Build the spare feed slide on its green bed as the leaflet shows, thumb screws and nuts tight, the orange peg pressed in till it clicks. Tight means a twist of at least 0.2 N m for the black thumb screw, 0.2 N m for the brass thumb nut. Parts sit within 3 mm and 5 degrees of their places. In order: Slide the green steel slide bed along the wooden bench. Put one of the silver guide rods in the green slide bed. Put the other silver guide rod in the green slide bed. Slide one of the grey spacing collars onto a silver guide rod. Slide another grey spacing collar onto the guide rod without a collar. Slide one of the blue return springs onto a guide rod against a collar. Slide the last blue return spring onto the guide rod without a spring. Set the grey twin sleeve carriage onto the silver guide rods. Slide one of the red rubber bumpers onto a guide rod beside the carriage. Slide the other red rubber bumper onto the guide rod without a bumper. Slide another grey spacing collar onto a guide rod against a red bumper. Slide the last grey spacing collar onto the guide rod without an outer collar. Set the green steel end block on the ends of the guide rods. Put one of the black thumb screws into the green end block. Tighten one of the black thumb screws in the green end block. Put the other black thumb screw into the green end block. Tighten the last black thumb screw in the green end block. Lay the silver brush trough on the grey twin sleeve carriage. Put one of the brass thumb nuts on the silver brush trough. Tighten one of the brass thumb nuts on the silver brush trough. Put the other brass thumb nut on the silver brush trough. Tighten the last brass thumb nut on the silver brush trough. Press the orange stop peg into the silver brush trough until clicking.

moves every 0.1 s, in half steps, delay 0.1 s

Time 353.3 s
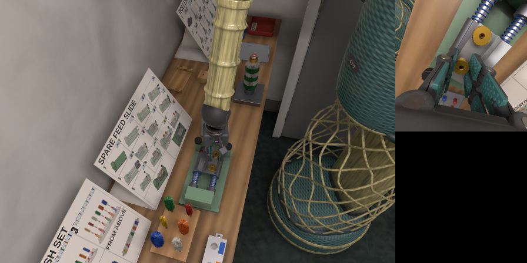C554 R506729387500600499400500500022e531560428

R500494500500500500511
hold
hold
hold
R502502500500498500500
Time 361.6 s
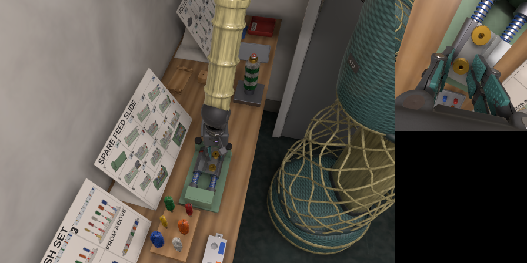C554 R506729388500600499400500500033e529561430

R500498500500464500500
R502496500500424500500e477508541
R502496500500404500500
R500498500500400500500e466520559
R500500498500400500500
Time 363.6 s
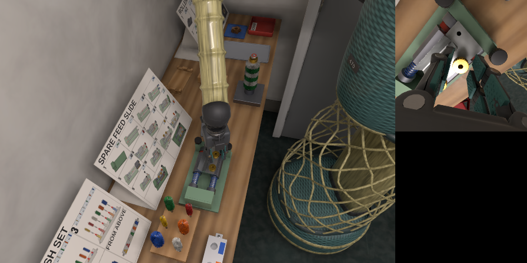C554 R506728387500600499594500533033e508587474

R502500500500400500500e494522520
R502500500500400500500
R500500500500400500500e496516513
R500500500500400500500e495518515
R500502500500400500500e496514511
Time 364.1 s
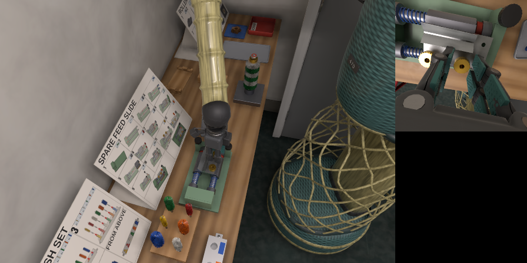C554 R506728387500600499535501594033e507591478

R500500500500402500500e496514513
R502500498500434500500
R500500500500476500500
R500500500500496500500
R500500500500500500480
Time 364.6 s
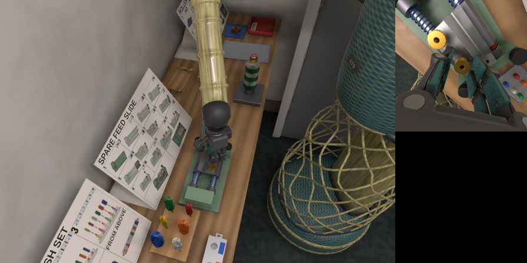C554 R506729388500600499468500595033e506594481

hold
hold
hold
R502500500500504500500
R502500500500534500500
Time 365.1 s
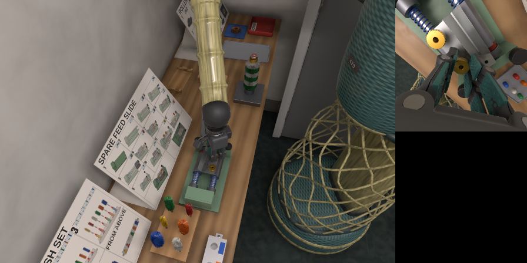C554 R506729388500600499468500595022e506594481

R502500500500572500500e502490491
R502500500500594500500e503490493
R502500500500598500500e502490491
R502500500500600500500
R502500500500602500500e505482485
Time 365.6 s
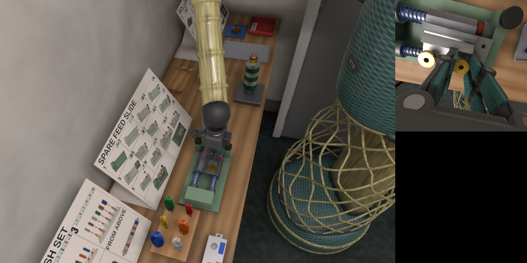C554 R506729387500600499541501591022e506592479

R502498500500602500500e505484485
R502498500500602500500e505482485
R502498500500602500500
R502498500500602500500e508478478
R502498500502604500500e507480482
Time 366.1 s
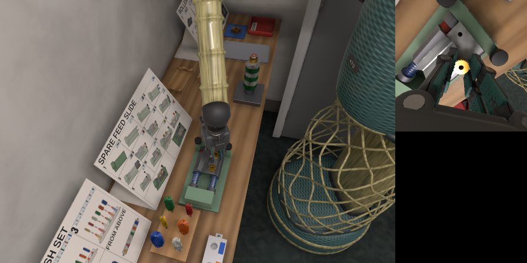C554 R506729387500600499599500516022e508587474

R502498502502604500500
R502498502500602500500e511474471
R502498500500602500500
R502498502500604500500e514472467
R502498500500604500500
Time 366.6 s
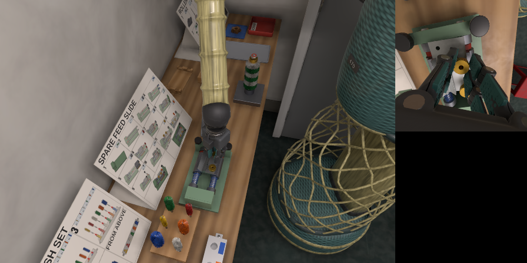C554 R506729387499600499567500426022e511580466

R502498500502602500500e517470462
R502498500502602500500
R500498502500604500500e524464453
R500498502500604500500
R500496500500602500500e528468446
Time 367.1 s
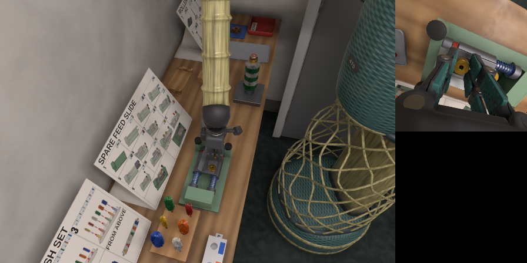C554 R506729387500600499474499403022e516572455

R500496500500602500500
R500496500500604500500e534470441
R500496500502604500500
R500496500502602500500e536476440
R498496500500602500500
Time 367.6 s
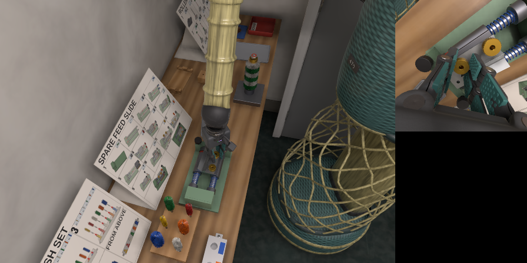C554 R506729387500600499405500468022e524564439

R498496500500574500500
R498496500502532502500
hold
R500496500500500500500
hold
R500496500500500500511
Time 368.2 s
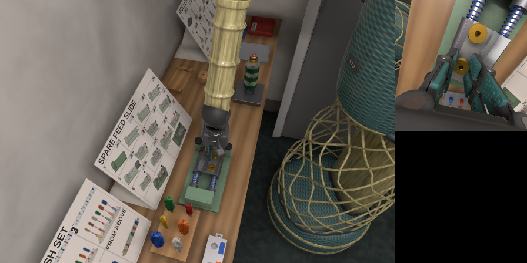C554 R506729387500600499401500512022e530561430

hold
hold
hold
hold
R500500500500472500500e488504521
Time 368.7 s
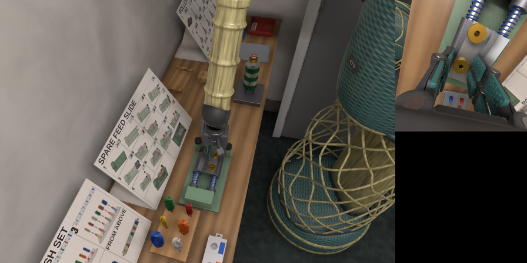C554 R506729387500600499401500512033e530561430

R502500500500430500500
R502500500500404500500e468518555
R500502502500398500500
R500500500500398500500e463526564
R502500498500398500500
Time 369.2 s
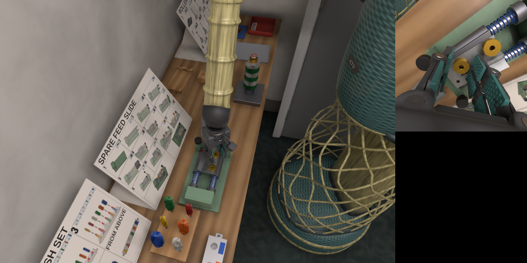C554 R506729388500600499414499449033e523564441

R500500500500398500500e467532561
R502502500500398500500
R500500500500398500500e472536556
R502500498500398500500
R500500500500398500500e478534547
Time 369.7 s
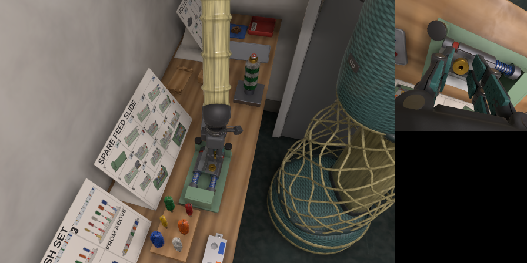C554 R506729388499600499495499400033e515573457

R500502500500398500500
R502502500500398500500e485532537
R502500498502396500500
R500500500502398500500e488528531
R500500498500398500500
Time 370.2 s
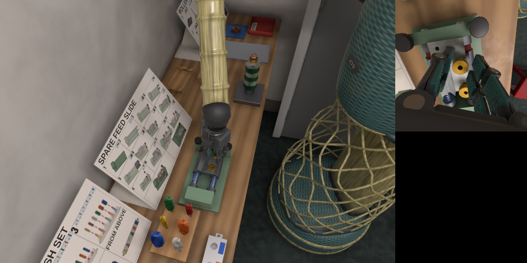C554 R506729388500600500581500442033e510581468

R502500500500398500500e490524524
R502500500500398500500
R502500500500398498500e492522524
R500500500500396500500e492524524
R500502500500396500500
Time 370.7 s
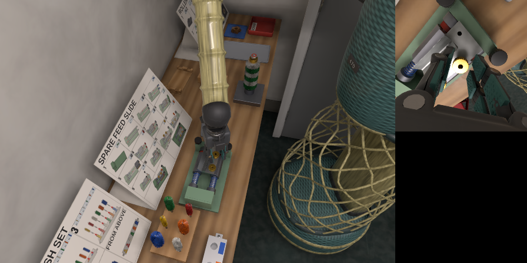C554 R506728387500600499594500535033e508588475

R500500498500398500500e495516515
R502500498500400500500
R502500500500400500500e496516513
R500500500500402500500
R500500500500402500500e496516513
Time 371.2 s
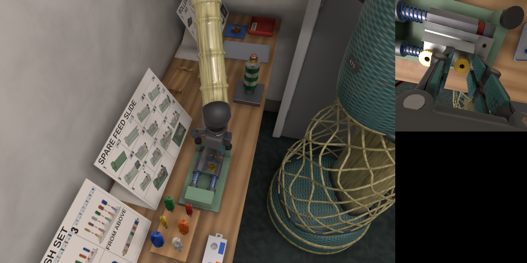C554 R506729387500600499522501597033e506593479

R500500498500422500500
R500500500500462500500
R500500500500490500500
hold
R500500500500500500480
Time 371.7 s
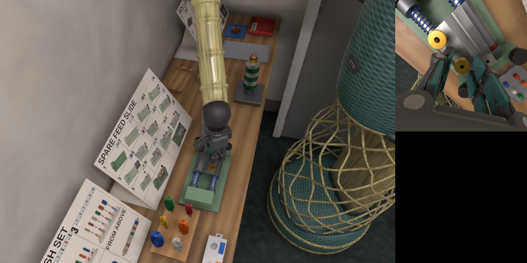C554 R506729387500600499468500595033e506594481

hold
hold
hold
R502500500500520500500
R502500500500560500500e501494496
